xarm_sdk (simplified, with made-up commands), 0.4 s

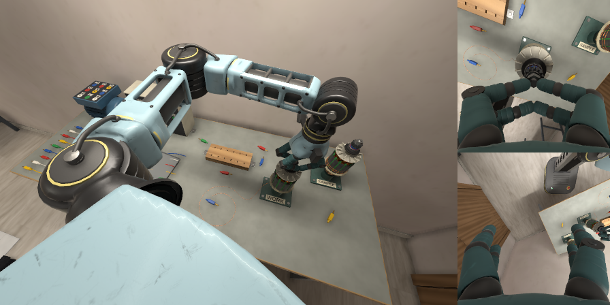R 272 -389 589, 0 0 -100, 0 100 0, 112, tips 19 -66 131, 19 66 131, -19 66 131, -19 -66 131. L 422 75 231, 0 0 -100, 69 -73 0, 7, tips 19 11 109, 19 -12 108, -19 -6 107, -19 6 107. Base. Head 42 54. Camera 107 48 645, 43 39 -81, 67 -74 0
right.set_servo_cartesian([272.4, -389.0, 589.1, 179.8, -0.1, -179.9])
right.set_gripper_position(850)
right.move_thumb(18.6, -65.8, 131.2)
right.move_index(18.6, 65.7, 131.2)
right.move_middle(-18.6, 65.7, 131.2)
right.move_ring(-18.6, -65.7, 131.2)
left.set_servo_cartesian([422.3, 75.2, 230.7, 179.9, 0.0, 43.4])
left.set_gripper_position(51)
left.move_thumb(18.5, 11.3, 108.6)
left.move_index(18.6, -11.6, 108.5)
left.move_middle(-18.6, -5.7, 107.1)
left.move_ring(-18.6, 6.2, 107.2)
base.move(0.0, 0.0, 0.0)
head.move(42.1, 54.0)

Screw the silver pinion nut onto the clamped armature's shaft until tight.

right.set_servo_cartesian([272.8, -388.8, 589.1, 179.9, -0.1, -179.9])
left.set_servo_cartesian([417.7, 93.2, 229.2, 179.9, 0.0, -16.2])
left.set_gripper_position(0)
left.move_thumb(18.5, 6.9, 106.2)
left.move_index(18.6, -4.6, 104.2)
left.move_middle(-18.6, -2.3, 104.5)
left.move_ring(-18.6, 3.1, 104.2)
base.move(-0.1, -0.1, 0.0)
head.move(42.0, 54.0)
